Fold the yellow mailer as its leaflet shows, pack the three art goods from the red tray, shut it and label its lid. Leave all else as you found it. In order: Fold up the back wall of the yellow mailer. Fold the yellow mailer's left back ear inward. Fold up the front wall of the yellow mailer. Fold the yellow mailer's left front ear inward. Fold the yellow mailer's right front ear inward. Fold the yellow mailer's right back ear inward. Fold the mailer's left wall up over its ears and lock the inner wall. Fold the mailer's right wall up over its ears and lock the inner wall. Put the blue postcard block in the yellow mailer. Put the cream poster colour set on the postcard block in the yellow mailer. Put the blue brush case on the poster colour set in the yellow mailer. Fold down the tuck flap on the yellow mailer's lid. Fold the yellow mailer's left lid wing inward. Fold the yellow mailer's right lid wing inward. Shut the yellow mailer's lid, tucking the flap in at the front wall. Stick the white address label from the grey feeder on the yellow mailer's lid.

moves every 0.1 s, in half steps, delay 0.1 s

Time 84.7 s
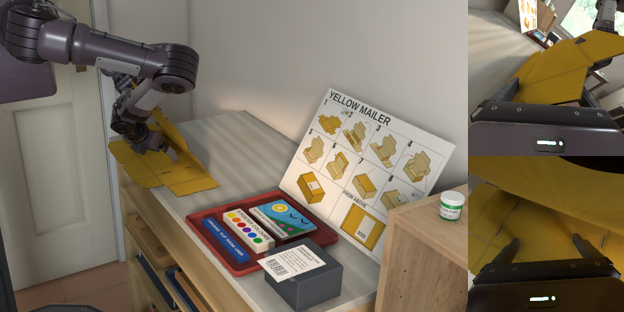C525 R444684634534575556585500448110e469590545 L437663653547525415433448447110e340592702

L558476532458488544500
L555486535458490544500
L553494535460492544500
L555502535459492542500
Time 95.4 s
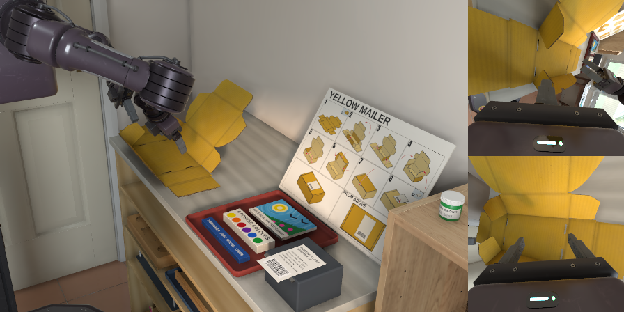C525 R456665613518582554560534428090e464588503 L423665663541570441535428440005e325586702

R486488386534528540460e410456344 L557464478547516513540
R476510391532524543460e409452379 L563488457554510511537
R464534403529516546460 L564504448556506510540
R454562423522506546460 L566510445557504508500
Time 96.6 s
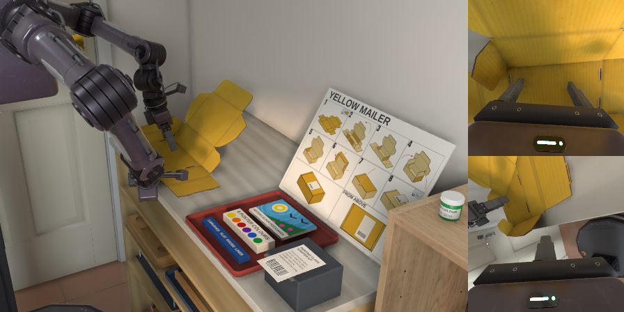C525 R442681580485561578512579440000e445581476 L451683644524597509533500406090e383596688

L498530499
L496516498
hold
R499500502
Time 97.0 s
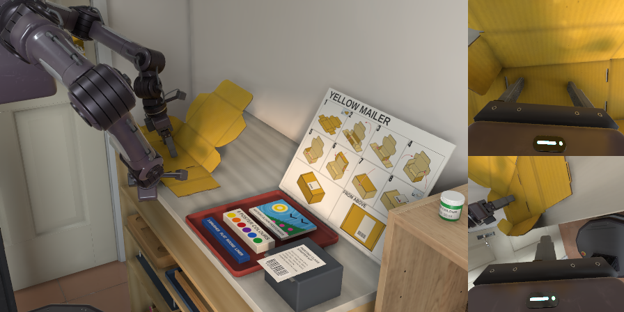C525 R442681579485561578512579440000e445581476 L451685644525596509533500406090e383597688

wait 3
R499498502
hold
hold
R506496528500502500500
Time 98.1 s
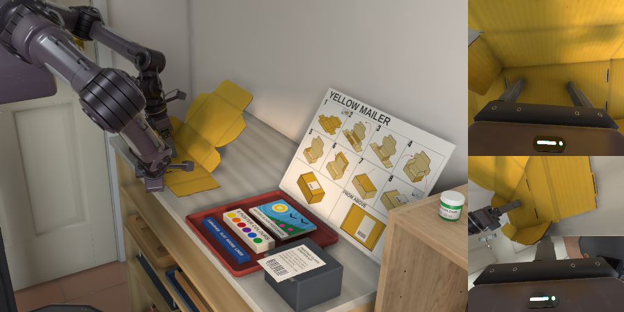C525 R446678589484561577513579440000e448584479 L451685644525596509533500406090e383597688

R527476550500488500500
R513484559501486498500
R497492561501486498500
R479498556500486500500e532516550
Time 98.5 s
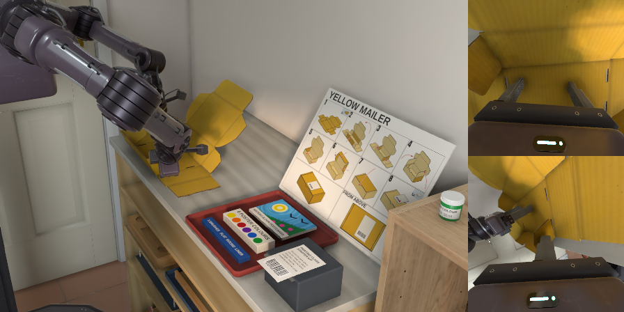C525 R451674600476561575519579442000e454586486 L451685644525596509533500406090e383597688

R466504551500486500500
R458508545500490500500
R453512535500494500500
R468508519
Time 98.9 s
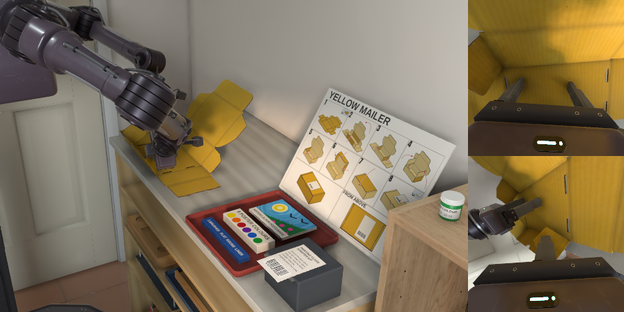C525 R443675611469561573524579444000e459591496 L451685644525597509533500406090e383597688

R490500503
R525488476
R552478452
R559478435
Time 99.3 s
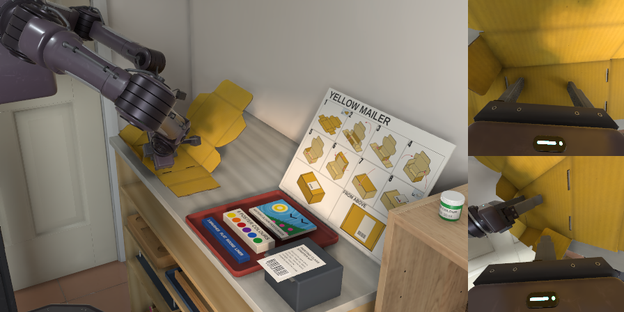C525 R446674607469561573525579444000e458589494 L451685644525596509533500406090e383597688

R558484433
R575494449500496500500
R597502468500490500500e517488518
R613508488500488500500e531498545
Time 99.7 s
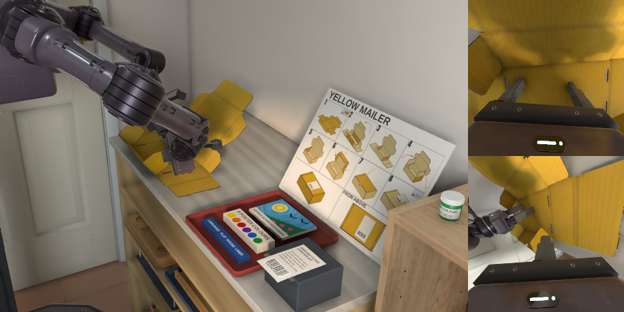C525 R460672596468561572526579445000e456585488 L451685644525596509533500406090e383597688

R618514501500488500500e541506569
R609526523
R598538546
R575542559
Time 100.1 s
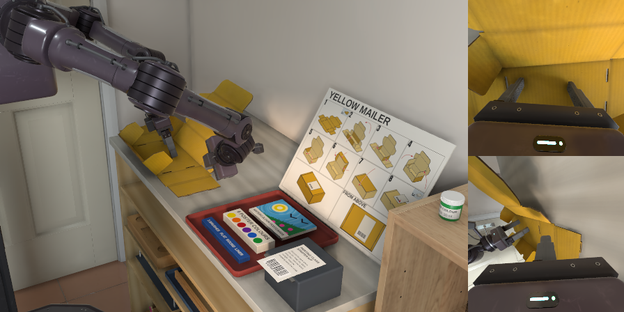C525 R485676598462561570529580447000e464586502 L451685644525597509533500406090e383597688

R550534562
R507512552
R464490539
R445472519
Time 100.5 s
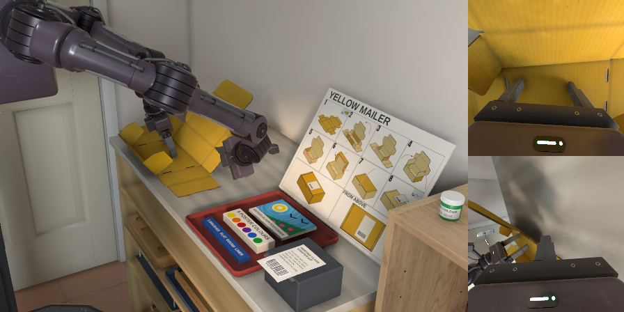C525 R492681610462561570529579447000e468592520 L451685644525597509533500406090e383597688

R439462505
R439466512e498486469
R441476528
R451490545
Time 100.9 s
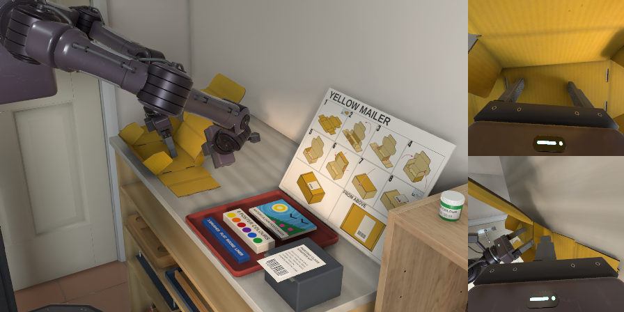C525 R479674613463561570529579446000e467590511 L451685644525596509533500406090e383597688

R461502560
R475512567
R487516564
R495512539
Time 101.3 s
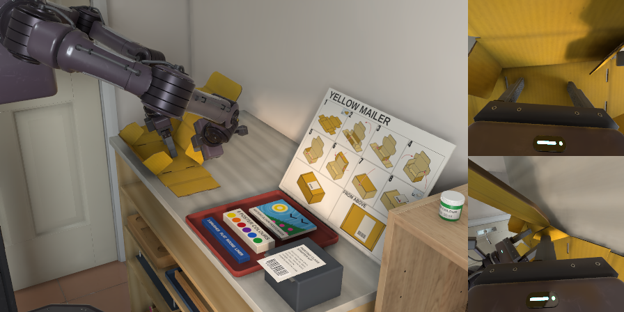C525 R472676628463561570529579446000e467594520 L451685644525596509533500406090e383597688

R499502508 L496512500499504497500
R507486466 L493490501493520486500
R516474435e501470451 L489462506483538472500
R523472423 L486436507479548461500
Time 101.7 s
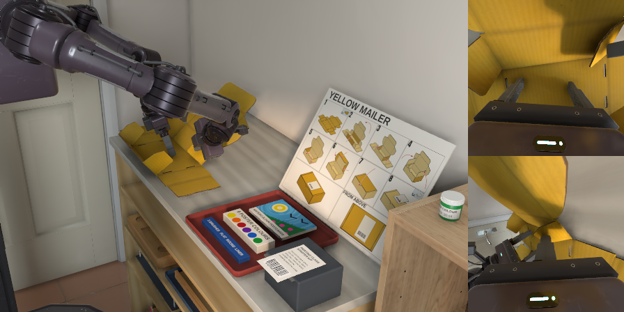C525 R474675625463561570529579446000e467593518 L451684644532595503523495403090e379596691

R524474426499498497510 L481426505479552457500
R514476439495486485500 L472428499477554456500
R503476456492474471523 L462434493479550457485
R496476468490468461500 L436452478486524466500
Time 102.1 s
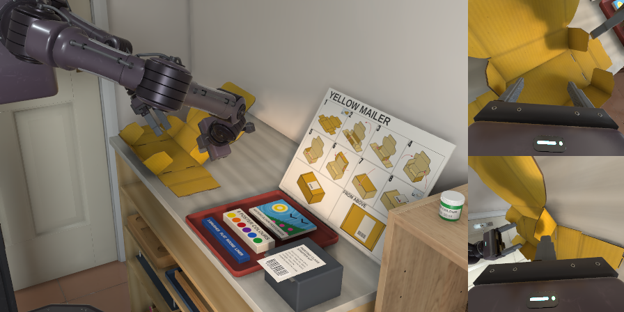C525 R478668609464567564543573448000e467583506 L445667644556576468476477406090e345587704

R489474474489464459536 L411470459492498477473
R482474480488460456500 L396482447493486484500
R478478485488460456540 L393490444496484488474
R478484491488456461526e514460529 L398510448506482491500
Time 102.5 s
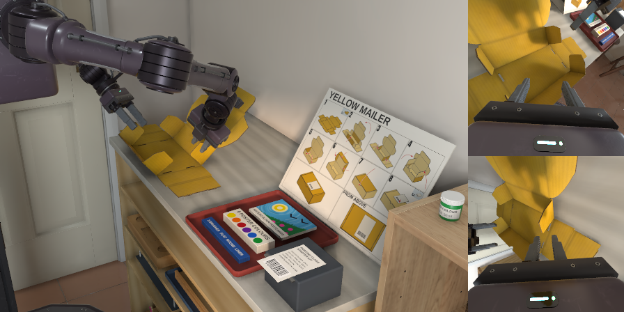C525 R474663605472583548577549460038e468575506 L424663635567567468479476405054e324584702

R481490499486452466526e519464549 L410534457519480497500
R483496504484450470500e520472558 L435560474532480507500
R483500506483450474515e517474565 L463578489538484513500e552598478
R482502508483450474500e514472573 L498566506525492508500e552566484
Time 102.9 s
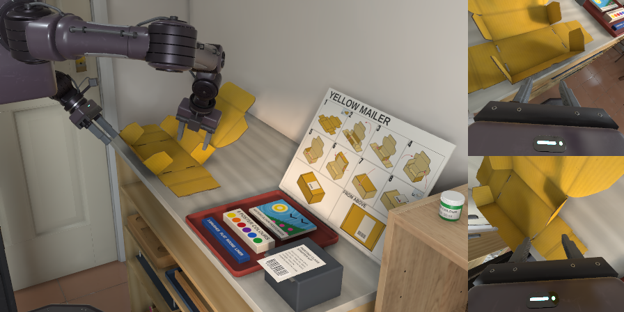C525 R471662605478592531595527485071e471569514 L409672628568572489491493401054e323592699

R478502511483448474516 L524542514
R476504512483448474500 L523520514502498501500
R478504512483450474515
R478504512483450474500
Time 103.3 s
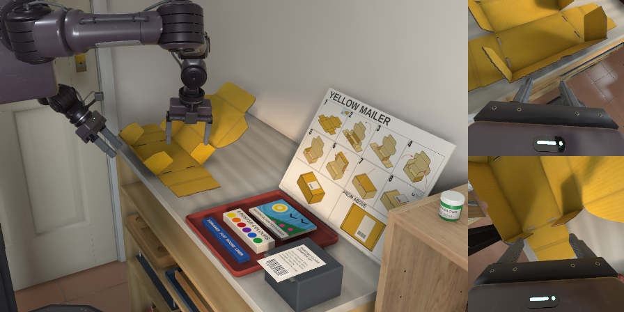C525 R466663608491599510596506526107e473562534 L413680631566575496494500400054e330601698

R479504509484452476500
R487502505491470485500 L499500497
hold
hold
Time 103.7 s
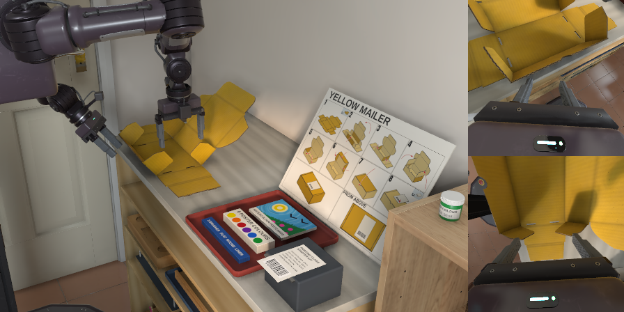C525 R463663610502600501588498548107e472559544 L412681631567575496494500400054e330601698

hold
hold
hold
L495500496
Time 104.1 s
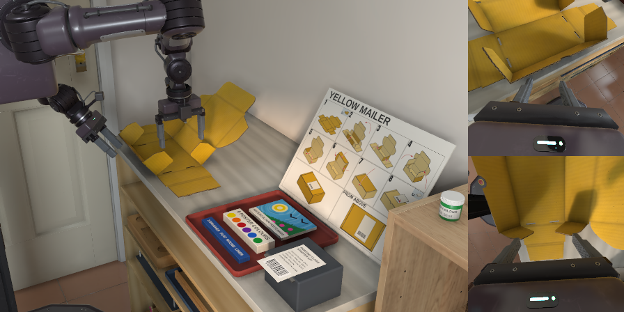C525 R464663610501600501588498547107e472559544 L413680631566575496494500400054e330601697

R497498497 L495500496
hold
hold
hold
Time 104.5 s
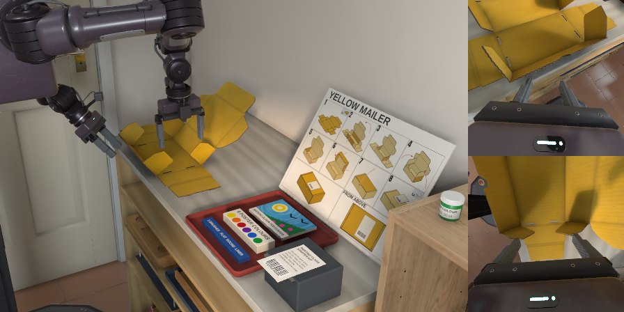C525 R463663609501600501588498547107e472559544 L412681631566575496494500400054e330601697

R499508497 L503492499
R500514496 L506484500
R500516496 L504488500
R502516496501500498494e499504508 L501496498
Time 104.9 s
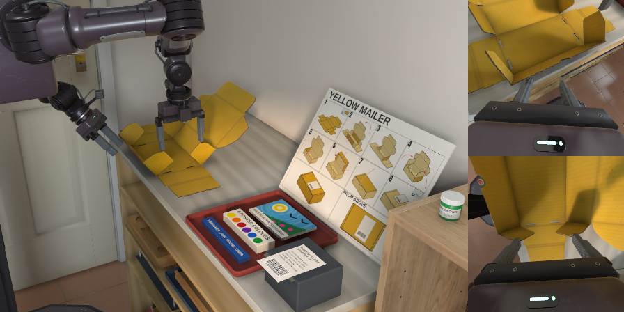C525 R464666609501600501588498547107e472561544 L413679631566575496494500400054e330600698

R499512497
R495510496500500500483
R494512498 L501498498
R494512498501500498479 L503496499
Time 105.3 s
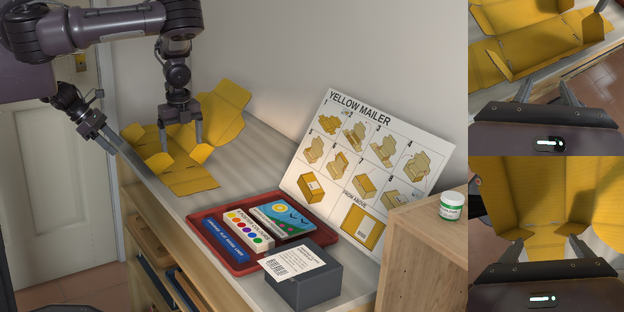C525 R464667609503600502588497547090e472561545 L413678631567575496494500400054e330600698

R494512498 L504494500
R494512498500500500481 L504494502
R494514498501500498500 L504492502
R494514500501500498481 L506492502
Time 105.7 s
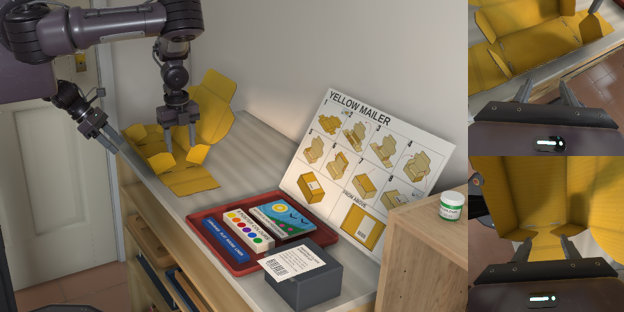C525 R463668610505600503588494547056e472561545 L414677631567575496494500400054e330600698

R492516499 L506492500
R492514499500500500484 L506492502
R492518499 L507492503
R494516500499500502490 L507492503
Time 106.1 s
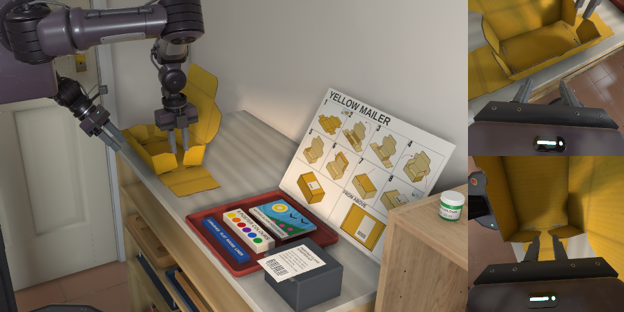C525 R462670610505600503588494547025e472563546 L416676632566575496494500400054e330599699

R494520498498500506500 L507494503
R494516498497500507497 L507494503
R494518498497500507500 L507496503
R496516498 L507496503
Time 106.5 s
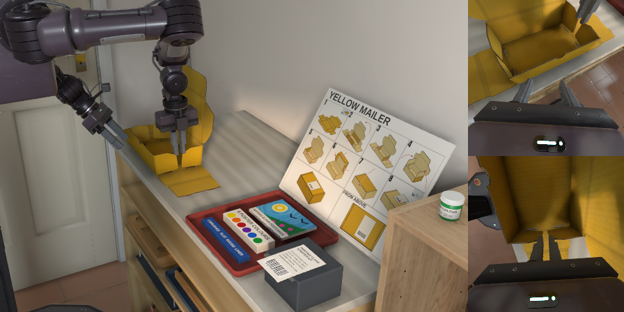C525 R461672610502600501588498547010e472564547 L418675633567575496494500400054e330598699

R496516498498498504500 L506498502
L501498503
L479496515
L457494532
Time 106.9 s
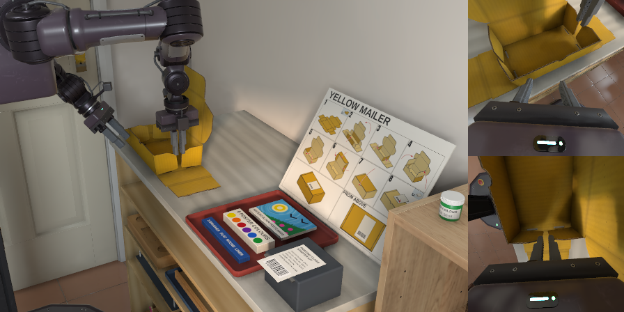C525 R461672610500600501588500548010e472564547 L418674634567574496494500400054e330597699

L442494552
L440492573
L448494589
L457496599
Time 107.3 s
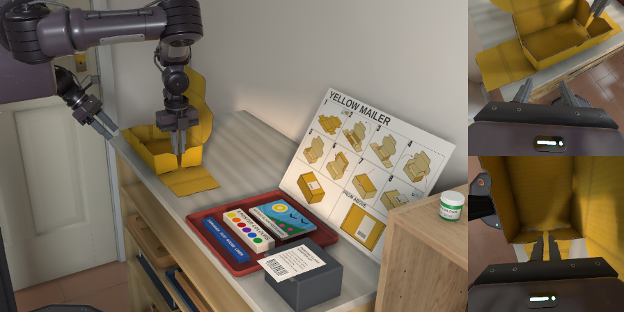C525 R461672610500600501588499548010e472564547 L406673648567575496494500400054e316584700

L462496603
L464496604
L477502605496500498500
L494508604492496499500
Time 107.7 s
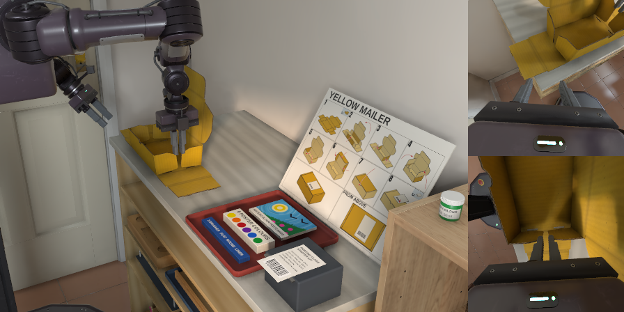C525 R461672610500600501588499548010e472564547 L398672671567574496494500400054e303567695

L523520596481490499500
L551530586469484496500
L569534576466480495500
L572534568467482495500
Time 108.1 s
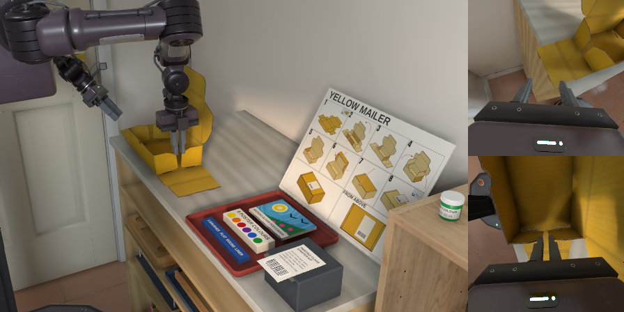C525 R461672610500600501588500548010e472564547 L405678692569571489503482402054e305569696

L563530558471484497500
L550526546477486497500e552536517
L529514525488492497500
hold
